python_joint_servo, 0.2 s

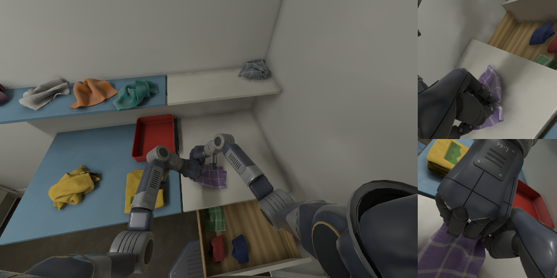R joints 10 27 -33 62 46 -63 -60, 511 -31 824, 1 1 -100, 35 94 1, 0, tips 21 50 120, 21 62 126, 4 44 120, -12 49 121, -27 51 109. L joints -16 21 5 65 40 -84 -105, 442 -7 827, 14 -12 -98, 33 94 -7, 0, tips 15 -37 123, 21 -50 126, 5 -46 125, -12 -47 122, -27 -49 109. Torso joints 695. Base. Head -10 52. Camera 113 -18 1549, 60 -10 -79, -17 -98 0
right.servo_j([0.183, 0.464, -0.583, 1.087, 0.804, -1.097, -1.051])
right.gripper.move(0.000)
right.move_thumb(0.021, 0.050, 0.120)
right.move_index(0.021, 0.062, 0.126)
right.move_middle(0.004, 0.044, 0.120)
right.move_ring(-0.012, 0.049, 0.121)
right.move_little(-0.027, 0.051, 0.109)
left.servo_j([-0.282, 0.364, 0.086, 1.143, 0.704, -1.469, -1.828])
left.gripper.move(0.000)
left.move_thumb(0.015, -0.037, 0.123)
left.move_index(0.021, -0.050, 0.126)
left.move_middle(0.005, -0.046, 0.125)
left.move_ring(-0.012, -0.047, 0.122)
left.move_little(-0.027, -0.049, 0.109)
torso.move(0.695)
base.move(0.000, 0.000, 0.000)
head.move(-0.174, 0.906)

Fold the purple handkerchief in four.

right.servo_j([0.188, 0.463, -0.583, 1.101, 0.799, -1.110, -1.044])
right.move_thumb(0.020, 0.077, 0.103)
right.move_index(0.019, 0.034, 0.114)
right.move_middle(0.004, 0.042, 0.120)
right.move_ring(-0.012, 0.049, 0.122)
left.servo_j([-0.281, 0.371, 0.083, 1.146, 0.704, -1.485, -1.828])
left.move_thumb(0.017, -0.052, 0.117)
left.move_index(0.020, -0.036, 0.120)
left.move_middle(0.005, -0.041, 0.122)
